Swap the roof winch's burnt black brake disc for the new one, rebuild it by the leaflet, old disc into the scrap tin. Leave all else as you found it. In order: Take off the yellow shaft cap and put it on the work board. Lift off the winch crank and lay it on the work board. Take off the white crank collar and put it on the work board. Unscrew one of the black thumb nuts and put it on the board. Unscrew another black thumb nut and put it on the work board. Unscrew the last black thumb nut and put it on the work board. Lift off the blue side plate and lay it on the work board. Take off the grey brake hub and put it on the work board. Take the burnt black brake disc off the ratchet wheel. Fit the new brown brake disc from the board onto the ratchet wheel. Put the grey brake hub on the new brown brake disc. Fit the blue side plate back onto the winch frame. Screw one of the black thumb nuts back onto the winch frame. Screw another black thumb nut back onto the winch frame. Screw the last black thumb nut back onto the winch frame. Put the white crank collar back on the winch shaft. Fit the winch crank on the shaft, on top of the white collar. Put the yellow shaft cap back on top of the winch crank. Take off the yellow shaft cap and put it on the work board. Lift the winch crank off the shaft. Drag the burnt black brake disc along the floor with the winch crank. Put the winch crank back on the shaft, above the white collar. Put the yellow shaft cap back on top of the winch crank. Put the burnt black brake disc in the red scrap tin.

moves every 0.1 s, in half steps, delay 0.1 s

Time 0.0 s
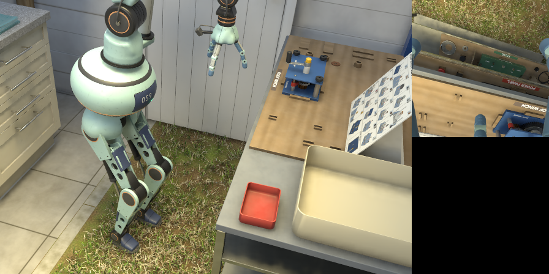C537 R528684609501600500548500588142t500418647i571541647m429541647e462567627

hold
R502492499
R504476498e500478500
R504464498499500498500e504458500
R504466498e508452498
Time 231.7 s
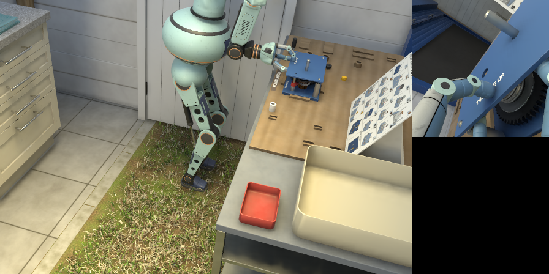C537 R608701663597499476500600496063t500510629i549528648m455525648e557616669

R500510500
R500510500
R500510500
hold
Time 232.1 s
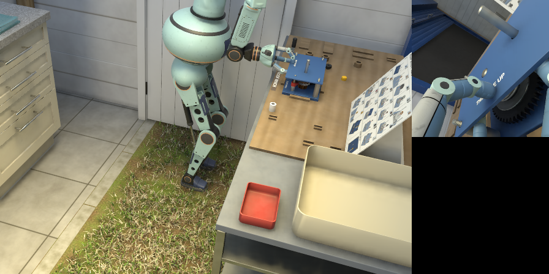C537 R608703663597499476500600496063t500511629i549528648m455525648e558618668

R500498500
hold
hold
hold
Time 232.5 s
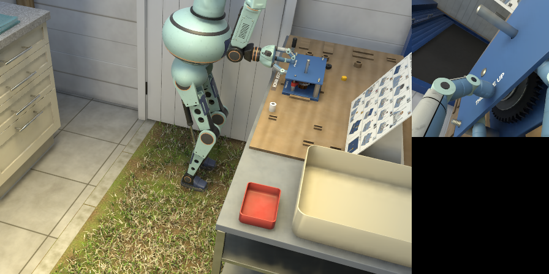C537 R608704663597499476500600496062t500509629i549528648m454524648e558619668

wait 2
Rt500492508i499500497m496503500
Rt500475515i501501496m493505499
Rt500478513i503502496m490507498
Rt500480507i502501496m493506497
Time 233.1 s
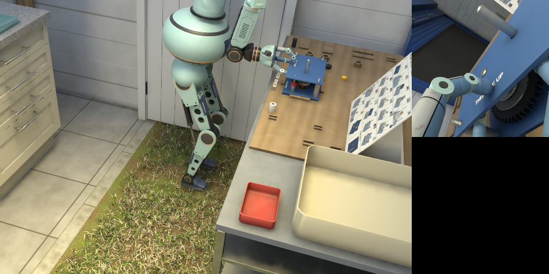C537 R608703663597499476500600496059t500502636i548529646m452526648e558619668

Rt500494502i501499499m500501499
Rt500498502i499499501m504497500
Rt500501502i499499503m505496501
Ri498498504
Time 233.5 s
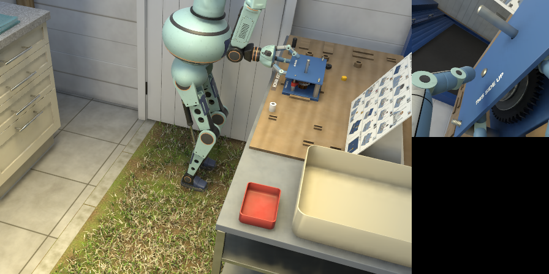C537 R608703663597498476501600496073t500485644i550529644m448530646e558619668

Ri495496505
Ri494495504
hold
R500500500i496495500
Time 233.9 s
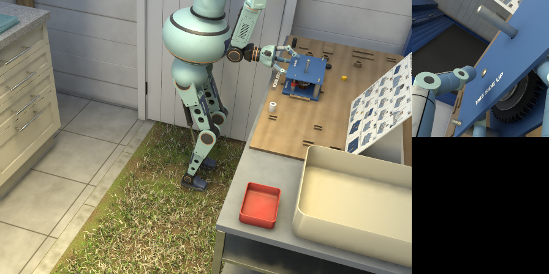C537 R608703663597498476501600496068t500486646i548528649m451527647e558619668

R499500502502500501500i499496497
R502502504504504501500i505500496
R499506507504506501500i510502494
R483506512504506501500i509503494
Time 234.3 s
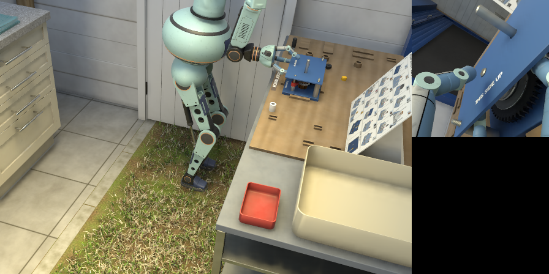C537 R608704663597499475500600497067t500486646i546527648m451527647e558619668

R466502514503504500500i502502499
R455498513i496500502m500501500
R452498513t500499501
R456498514
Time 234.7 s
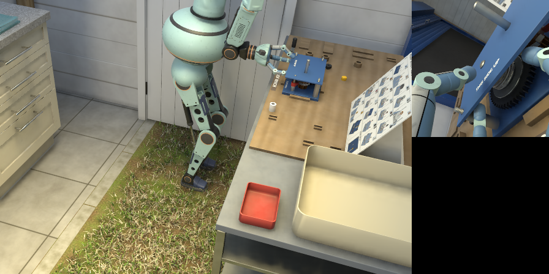C537 R602704666596500472500600500071t500486646i553529644m451527647e555620666

R466498511i498500502
R482498507i499500501
hold
hold
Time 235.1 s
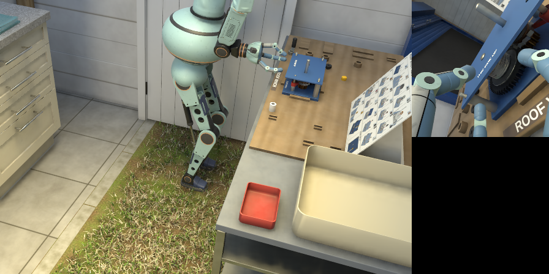C537 R594704668596500472500600500070t500485647i549528647m451528647e547621663

R501500498
hold
hold
R506468505484488501500t500488500i490494500m510495500
R513434510469474501500
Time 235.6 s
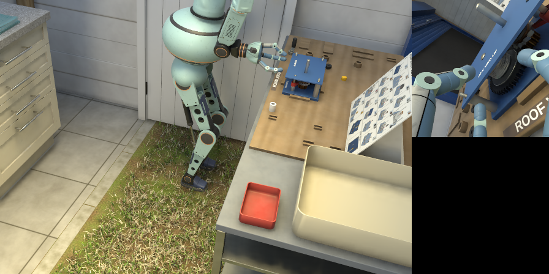C537 R594703669596500473500600498070t500484647i549528647m451528647e547621663

R514420518458464503500t500490500i490494500m510495500
R515420527449458506500i490494500m510494500
R513426538443452509500i489494500m510494500
R510436546437450509500i489494500m511493500
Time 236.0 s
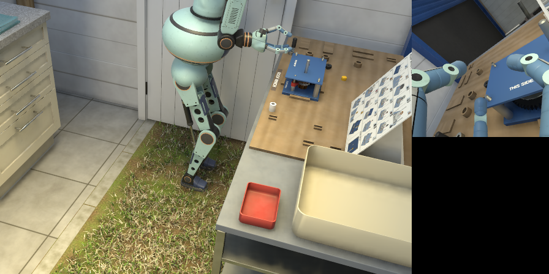C537 R598686674600499501502594465058t500473647i536521647m464521647e543603670

R508452549433446511500i490494500m510494500
R509466550431444514500t500508497i490495497m510494496
R509480550428440515500t500499500i496498500m504498500
R509492547426438514500t500498500m501499500
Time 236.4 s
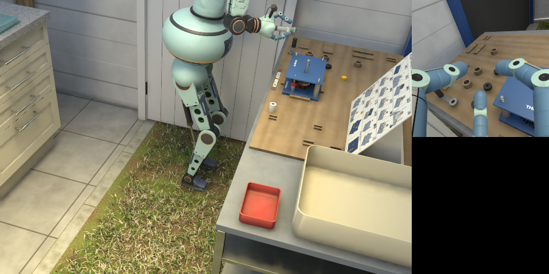C537 R599677686591518536516566427037t500476646i524514645m476514645e542584685

R511502539426436514500
R513508533425434512500
R519514528425432508500
R526518522428430505500
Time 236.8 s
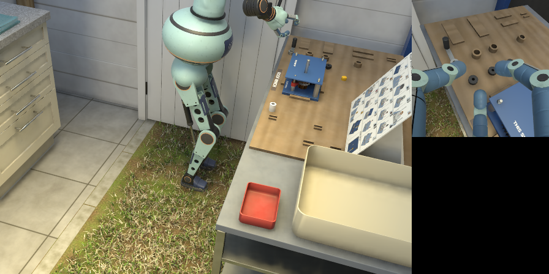C537 R601679694565552555551523417040t500472646i524514647m476514646e546573701

R535522520431428504500
R541526519435426503500
R544530519437424499500
R545534520440424499500
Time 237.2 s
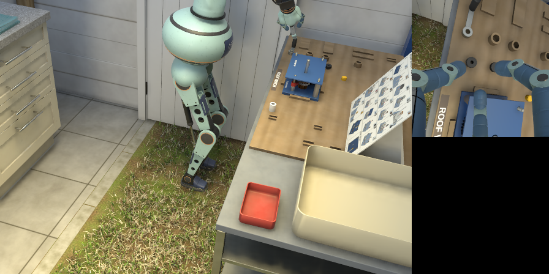C537 R608685699534581548589489455040t500472646i524514647m476514646e552569713

R544538524446424498500
R539542525453424499500
R530546523457426500500
R523548523460428502500
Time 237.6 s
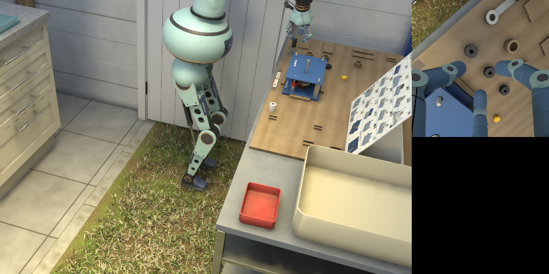C537 R617694703513595527597482517040t500472646i524514647m476514646e560570721

R514550521468430503500
R506550515472434504500
R497548510476440504500
R493540509481448505500
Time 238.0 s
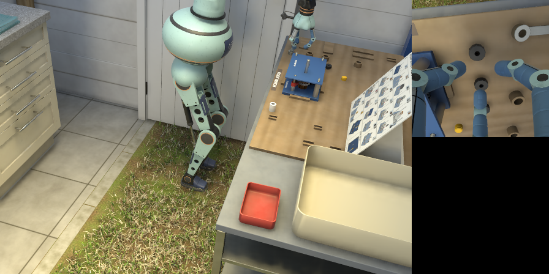C537 R619704706503600509578492562040t500472646i524514647m476514646e569573725

R495524506488468503500
hold
hold
R498500499
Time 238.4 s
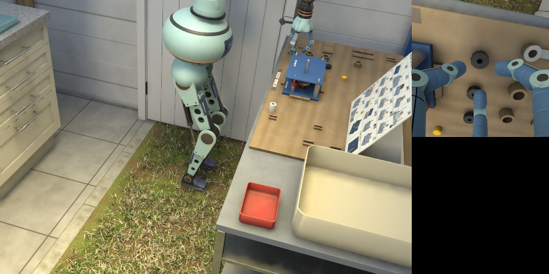C537 R618710707500600500560500580040t500472646i524514647m476514646e573575727

hold
hold
R497502500
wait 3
R500516500
